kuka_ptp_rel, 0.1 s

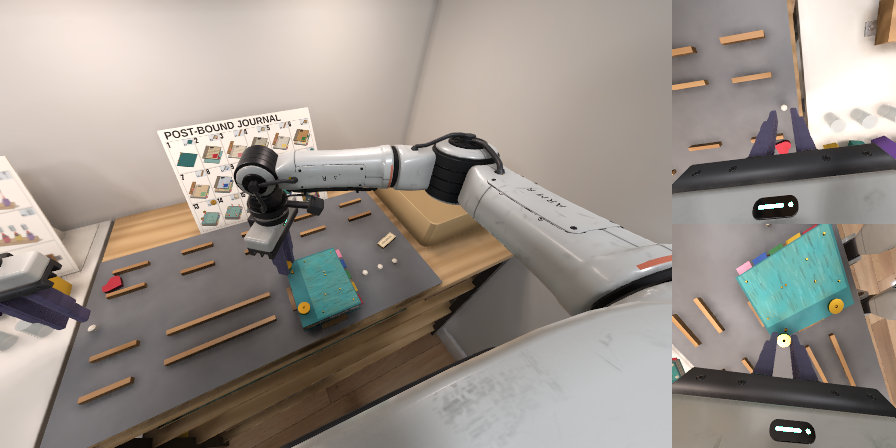R joints 81 15 -88 87 -99 90 -164, 463 -20 74, 1 0 -100, -83 56 -1, 23. L joints 76 63 -80 87 -97 88 -153, 488 407 75, 0 0 -100, -5 100 0, 25. Torso joints 358. Base. Camera 145 -28 527, 64 -24 -73, -35 -94 0

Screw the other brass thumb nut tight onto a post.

R: PTP_REL {A1 -0.11, A2 0.74, A3 -0.05, A4 0.76, A5 0.11, A6 -0.13, A7 -1.23}
R: GRIP(15.3)
